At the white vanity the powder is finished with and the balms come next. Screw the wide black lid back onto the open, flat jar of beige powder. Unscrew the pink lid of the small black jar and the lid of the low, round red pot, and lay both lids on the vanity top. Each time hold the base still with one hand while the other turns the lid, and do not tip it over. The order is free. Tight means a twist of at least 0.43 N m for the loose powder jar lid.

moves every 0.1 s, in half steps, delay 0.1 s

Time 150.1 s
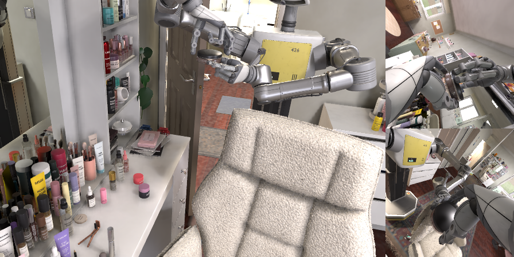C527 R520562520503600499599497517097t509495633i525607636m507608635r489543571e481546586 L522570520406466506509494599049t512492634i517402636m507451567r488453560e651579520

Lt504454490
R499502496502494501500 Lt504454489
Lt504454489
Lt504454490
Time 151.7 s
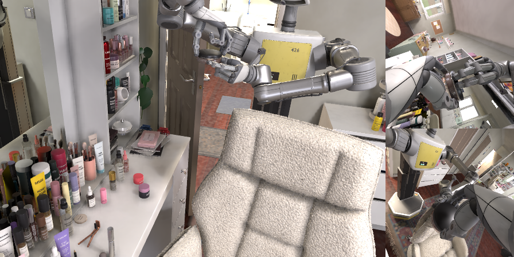C527 R520563520502600500596498528075t511505634i526595636m507596635r489543569e483547582 L522569520406466506509494599049t512492634i517402636m507451567r488453560e651579520

R504500495500502500500t504548490i498476498m500476496r500500497 Lt504454489
R504500495500508500500t504548490r500500497 Lt505454489
R501500496500516500500t504548490r500500497e474484545 Lt505454489
R501502496500526500500t504548490r500501497 Lt505454490
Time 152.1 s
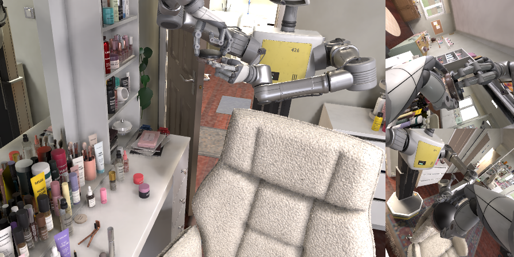C527 R520563520502600500597498524073t511506634i526595636m507596635r489543566e483546582 L522569520406466506509494599049t512492634i517402636m507451567r488453560e651579520

R501500496500536500500t504548490r500501497 Lt505454490
R503500497500548500500t504547490r500501497 Lt505454490
R503500497500558500500t504547490 Lt505454489
R503500497501564498500t504548490r500501498e460484594 Lt505454489
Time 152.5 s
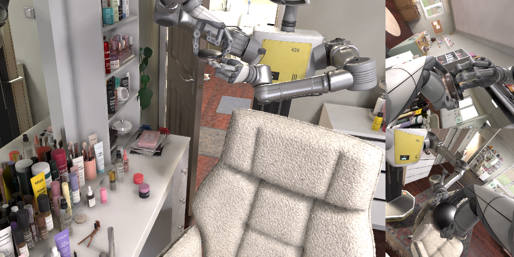C527 R520563520501600500600499496073t511506634i527595636m507596635r489544562e479545588 L522569520406466506509494599049t512492634i517402636m507451567r488453560e651579520

R503500497499566498500t504548490 Lt505454490
R503500497498566499500t504548490r500502499 Lt505454490
R503502497498566499500t504548490 Lt505454490
R504502495498566499500t504548490i497476498 Lt505454489
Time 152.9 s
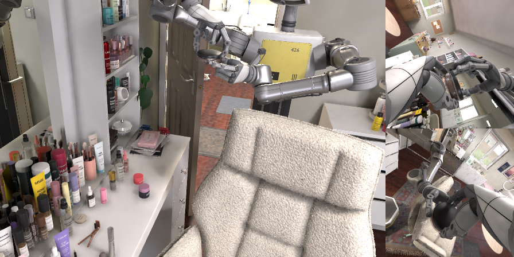C527 R520563520501600499588499453073t511506634i527595636m507596635r489546561e474544601 L522569521406466506509494599049t512492634i518402636m507451567r488453560e651579520

R504502495501566498500t504548490 Lt505454489
R506500495500566500500t504548490 Lt505454490
R506500495498566499500t504548490e488484567 Lt505454490
R506502495498566499500t504548490 Lt505454490
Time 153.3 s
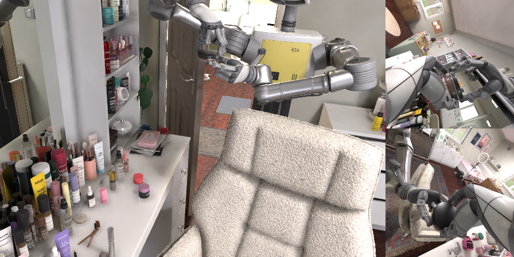C527 R520563520501600499557499418073t511506634i526595636m507596635r489547560e472542609 L522570520406466506509494599049t512492634i517402636m507451567r488453560e651579520

R505502497498566499500t504548490 Lt505454489
R504502495498566499500t504548490 Lt505454489
R504500495498566499500t504548490 Lt505454490
R504502495500566500500t504548490 Lt505454490
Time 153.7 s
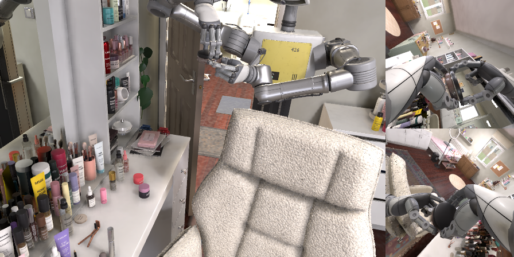C527 R520563520500600498514498401073t511506634i526595636m507596635r489547560e472540613 L522569520406466506509494599049t512492634i518402636m507451567r488453560e652579520

R506502495500566500500t504548490 Lt505454490
R506500493498566501500t504548490e512476501 Lt505454489
R504500493498566501500t504547490i497476498e516472496 Lt505454489
R504500495500562500500t504548490 Lt505454490
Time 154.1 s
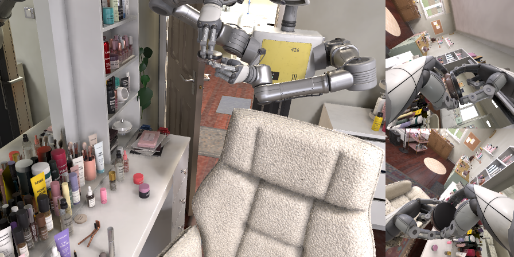C527 R520563520499600498468498405073t511506634i526595636m507596635r489547560e474537609 L522570520406466506509494599048t512491634i518402636m507451567r488453560e651579520

R504502495500556500500t504548490 Lt505455490
R504502495499546502500t504548490 Lt506455490
R504502495499534502500t504548490 Lt506455490
R504500495500524500500t504548490 Lt506455490
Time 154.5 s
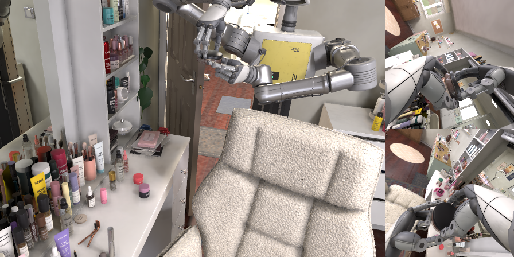C527 R520563520499600498437498422073t511506634i526595636m507596635r489547560e479534602 L522570520406466507509494599048t512491634i517402636m507451567r488453560e652579520

R504500495500514500500t504548490 Lt506455490
Rt504548490 Lt506455490
R504500495500504500500t504548490 Lt506455490
Rt504548490m500477496 Lt506455490
Rt504548490 Lt506455490
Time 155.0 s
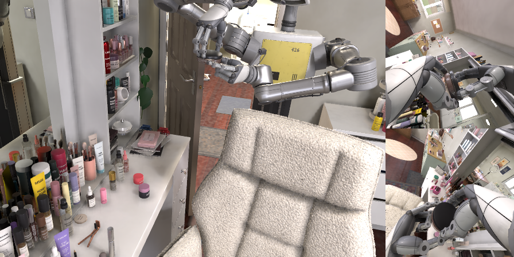C527 R520563520498600499432498427073t511506634i527595636m507596635r489547560e480533600 L522569520406466507510494599048t512491634i517401636m507451567r488453560e652579520

R504502493500506500500t504548490 Lt506455490
R504500495500510500500t504548490 Lt506455490
R504500495500516500500t504548490i496476498 Lt506455490
R504500495500524500500t504548490 Lt506455490
R504500493498530499500t505548490 Lt506455490
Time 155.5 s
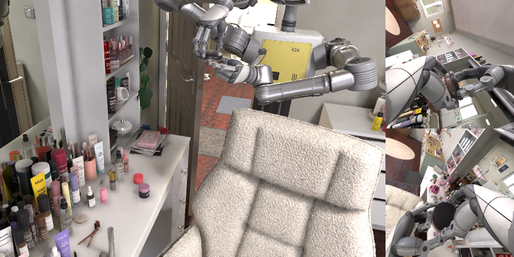C527 R520563520498600499429498430073t511506634i527595636m508596635r489547560e481532599 L522569520406466508510494599048t512491634i517401636m507451567r488453560e652579520

R504500493498534499500t505548490 Lt506455490i503548493
R504500493500532500500t505548490e515474506 Lt506456490i504549492
R502500494500528500500t505548490e513472512 Lt505456490
R504498495500522500500t505548490 Lt505457490
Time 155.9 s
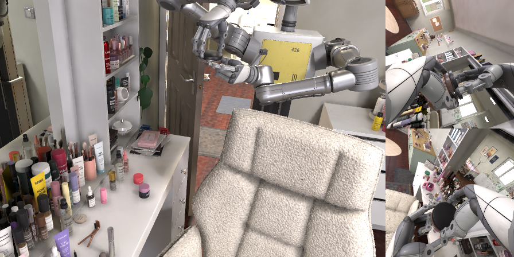C527 R520563520498600499419498442073t511506634i528595636m510596635r489547560e484530596 L523570520406466510513494599048t512490634i515400636m507451567r488453560e653579520

Rt506548490 Lt505457490
Rt506548490 Lt505457491
R502500492t506548490 Lt505457491
Rt507548490 Lt504458491
Rt507548490 Lt502478498i502526500
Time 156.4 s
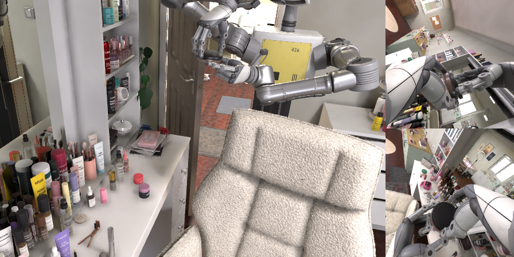C527 R520563520498600499417498445073t511506634i529595636m510595635r489547560e485529596 L523570520407466511514494599048t512489633i516399636m507451567r488453560e653579520

Rt507548490 Lt500501500i500501500
Li500499500
hold
Lt500499500i500501500
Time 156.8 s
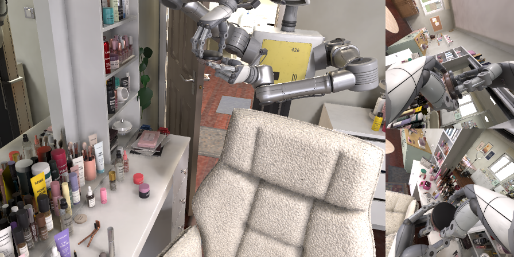C527 R521563520498600499415498447073t511506634i526595636m508595635r489547560e485529595 L522569520406466509512494599052t512492633i515396635m507451567r488453560e653579520

Lt500501500i500501501
Lt499504500i500497501m500500501
Lt498510500i501492499m500501506r500502505
Lt498514500i501492498r500501505
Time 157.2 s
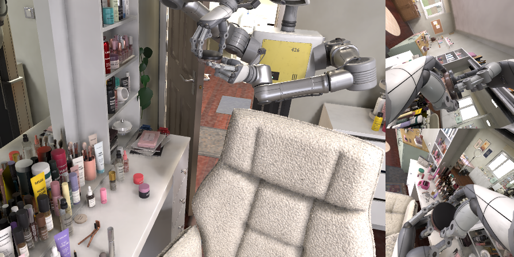C527 R520563519498600499414498449073t511506634i526595636m507595635r489547560e486529595 L522569520406466507509494599055t511494633i515394636m507451568r488453560e651579520

Lt498512500i501496499m500500506r500501506
Lt499506500m500500506r501501506
Lm500500506
R492500498 Lm500501505r501502504
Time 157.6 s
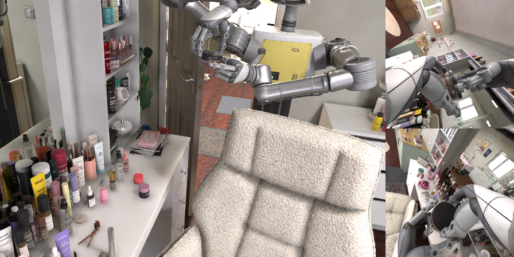C527 R520563519498600499414498450073t511506634i526595636m507595635r489547560e486528595 L522569520406466506509494599071t509507633i516388634m507452576r489455568e651579520

R473500498
R451500498
R432500499500498500500e462510564
R416502502500494500500e456516577 Li500501500
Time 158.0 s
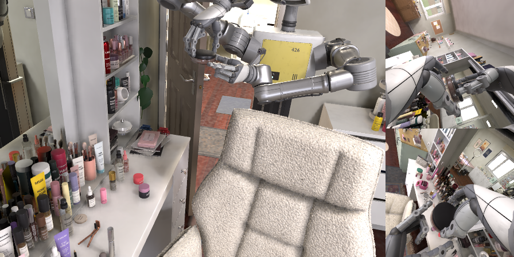C527 R513563520498600499414498449073t511506634i526595636m507595635r489547560e483530597 L522569520406466506509494599070t509507633i516388634m507453580r490457571e651579520

R403500505500486500500e451524588 Li500502500
R394504504500480500500e449532593 Li500502501
R391506503498478499500
R396520498498478499500
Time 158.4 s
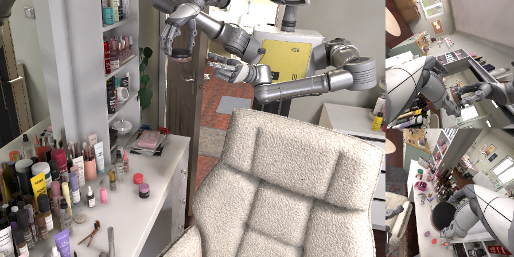C527 R492564522498600499420498440073t511506634i526595636m507595635r489547560e475535609 L522569520406466506509494599069t509507633i516390635m507453580r490457571e651579520

R405542489500480500500
R423568477499482502500
R443588468499484502500
R463598462499488502500
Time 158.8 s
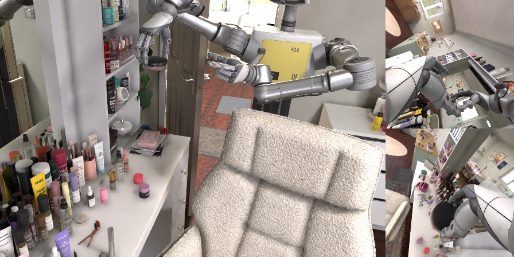C527 R474574520499600499429498430073t511506634i526595636m507595635r489547560e470543618 L522569520406466506509494599069t509507633i516391635m507453580r490457571e651579520

R478604460500492500500e486524525
R489608459498492499500e490518520
R494608458498492499500
R496608457498494499500
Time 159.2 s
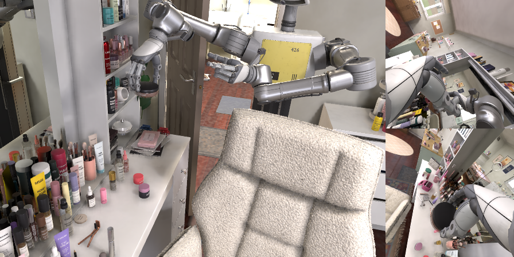C527 R468595513499600499434498425073t511506634i526595636m507595635r489547560e468548616 L522569520406466506509494599069t509507633i516391635m507453580r490457571e651579520

R494608457498494499500
R494610457500494500500
R494610457500494500500
R496608457498494499500e495528490
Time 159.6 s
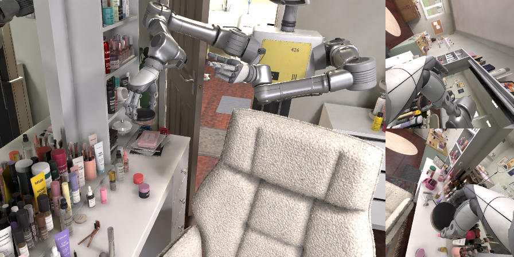C527 R466617505499600499437498422073t511506634i526595636m507595635r489547560e467554609 L522569520406466506509494599069t509507633i516391635m507453580r490457571e651579520

R494608457498494499500e495530488
R494610458498494499500e496536484
R494610457498494499500e497542482
R494610457500494500500e499544481
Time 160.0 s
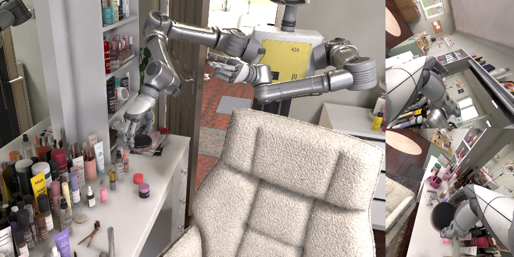C527 R464639497499600499441498419073t511506634i526595636m507595635r489547560e468563600 L522569520406466506509494599069t509507633i516391635m507453580r490457571e651578520

R494610457500494500500e502546480
R494610457498494499500e504546480
R494610457498494501500
R494610458498494501500
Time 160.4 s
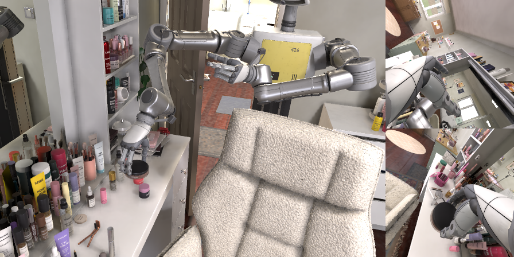C527 R462661489499600499445498417073t511506634i526595636m507595635r489547560e471574589 L522569520406466506509494599069t509507633i516391635m507453580r490457571e651579520

R495614461500496500500
R494614465500496500500
R496616470e515570486
R497618476498498499500e515572490
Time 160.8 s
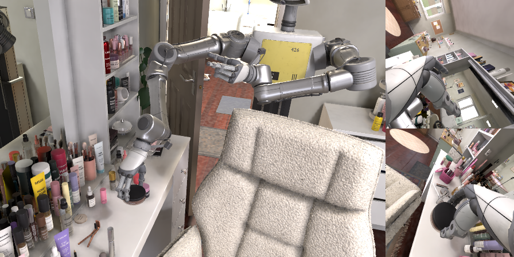C527 R461683483499600499448498415073t511506634i526595636m507595635r489547560e476590580 L522569520406466506509494599069t509507633i516391635m507453580r490457571e651579520

R499618483e517572499
R500612487
R498604491
R500586492
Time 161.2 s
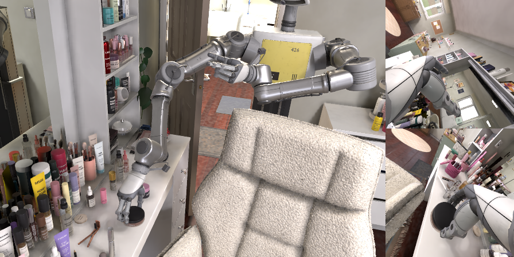C527 R460705480499600498449498414073t511506634i526595636m507595635r489547560e485608574 L522569520406466506509494599069t509507633i516391635m507453580r490457571e651578520

R500566494
R498548491
R497536491
R496528493
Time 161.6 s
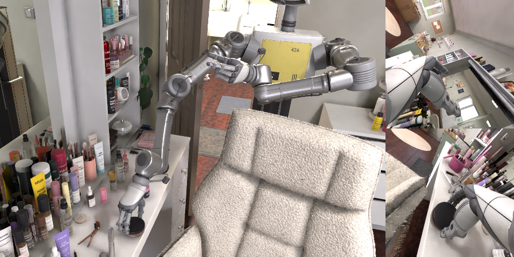C527 R460716480499600497449497414073t511506634i526595636m507595635r489547560e492620572 L522569520406466506509494599069t509507633i516391635m507453580r490457571e651579520

R496518493501500502500
hold
hold
hold
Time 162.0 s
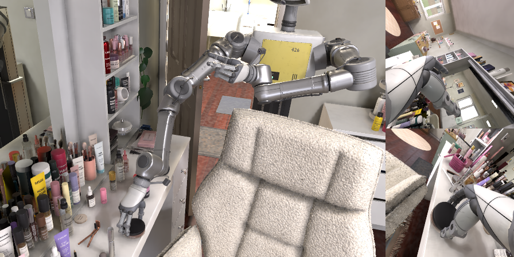C527 R460717481498600498449497414073t511506634i526595636m507595635r489547560e493622571 L522569521406466506509494599069t509507633i516391635m507453580r490457571e651579520

hold
hold
L500504494
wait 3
Rt504525498i498488500m500488499
Rt500499500i500499500m500499500
Ri500501500m500501500
hold
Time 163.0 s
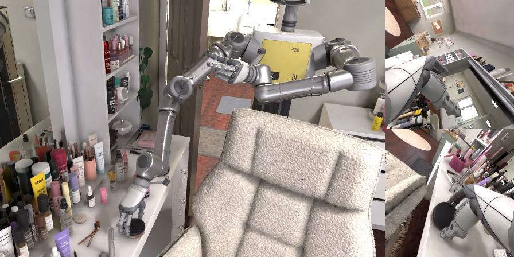C527 R460717481498600498449497414074t511505634i526596636m507596636r489547560e494622571 L522570520406466506509494599069t509507633i516391635m507453580r490457571e651579520

Rt500501500i500501500m500501500
Rt500501500i500501500m500501500
Rt499496500i500505500m500505500
Rt499492500i500510500m500509500r500498505
R495510490t499491500i500510500m500509500r500497507
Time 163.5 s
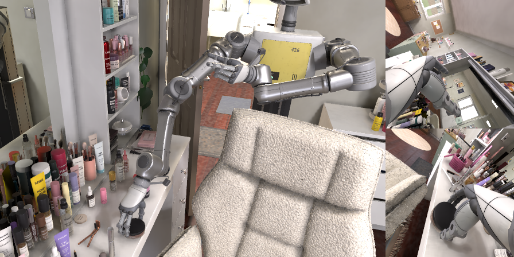C527 R460718481498600497449497414080t511503634i526599636m507599635r489547560e494622571 L522570520406466506509494599069t509507633i516391635m507453580r490457571e651579520

Rt499495500i500505500m500505500r500497507
Rt500499500i500499500m500501500r500499506
Rt500501500r500500504
L501502496
